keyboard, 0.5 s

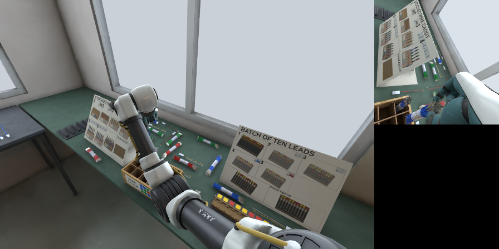R -168 408 575, 0 100 1, -23 -1 97, 10, tips 15 29 124, 15 63 125, 7 45 63, -10 43 56, -21 40 53. Base. Head -40 32. Camera 1466, 1 55 83, 100 -2 0

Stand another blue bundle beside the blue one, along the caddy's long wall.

> f91 s1 x10
